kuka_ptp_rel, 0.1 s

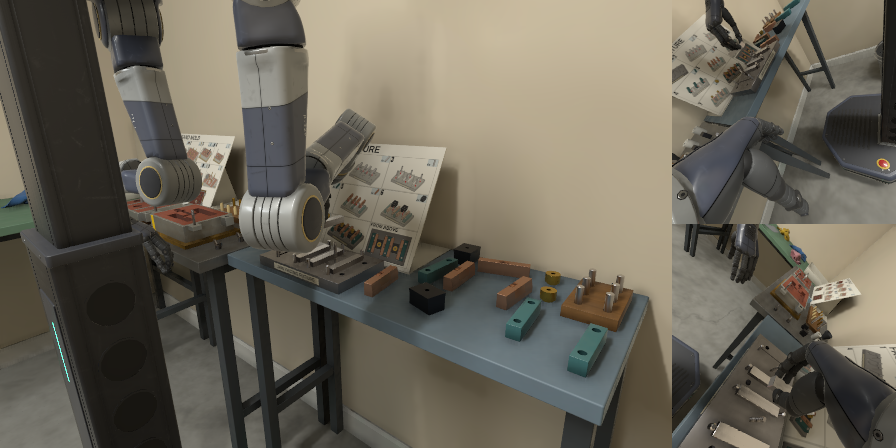R joints 39 2 -60 102 36 -83 -69, 338 8 939, 9 4 -99, -2 100 4, 13, tips 15 33 124, 24 60 125, 7 61 125, -11 43 56, -22 42 51. L joints 78 -13 30 93 24 -115 -151, 52 322 837, 0 0 -100, -70 71 0, 96, tips 15 12 123, 21 -106 124, 4 -106 125, -13 -107 122, -28 -104 102. Torso joints 735. Base. Camera -251 -640 1203, 68 67 -30, 69 -72 -4

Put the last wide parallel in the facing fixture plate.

R: PTP_REL {A1 -1.61, A2 3.30, A3 -5.35, A4 -1.37, A5 0.14, A6 4.11, A7 6.32}
R: GRIP(0.4)
